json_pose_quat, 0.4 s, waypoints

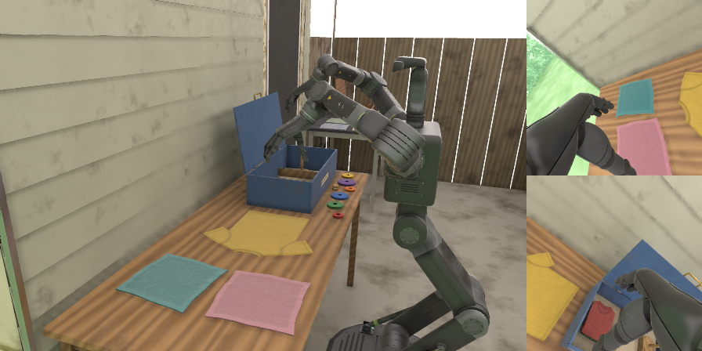R 467 -185 1278, 0 0 -100, 100 0 0, 96, tips 15 -12 123, 21 106 124, 4 106 125, -13 107 122, -28 104 102. L 362 359 1222, 3 -2 -100, -92 -39 -2, 96, tips 15 12 123, 21 -106 124, 4 -106 125, -13 -107 122, -28 -104 102. Base. Camera -1 1545 1572, 33 -89 -31, -94 -35 1
{"right": {"position": [0.467, -0.185, 1.278], "rotation": [0.001, -0.707, -0.707, 0.000], "gripper": 0.096, "thumb": [0.015, -0.012, 0.123], "index": [0.021, 0.106, 0.124], "middle": [0.004, 0.106, 0.125], "ring": [-0.013, 0.107, 0.122], "little": [-0.028, 0.104, 0.102]}, "left": {"position": [0.362, 0.359, 1.222], "rotation": [0.001, 0.834, -0.552, 0.015], "gripper": 0.096, "thumb": [0.015, 0.012, 0.123], "index": [0.021, -0.106, 0.124], "middle": [0.004, -0.106, 0.125], "ring": [-0.013, -0.107, 0.122], "little": [-0.028, -0.104, 0.102]}, "base": [0.000, 0.000, 0.000]}

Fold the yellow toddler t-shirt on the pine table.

{"right": {"position": [0.467, -0.186, 1.278]}, "left": {"position": [0.349, 0.386, 1.150], "rotation": [0.031, 0.866, -0.498, 0.027]}}
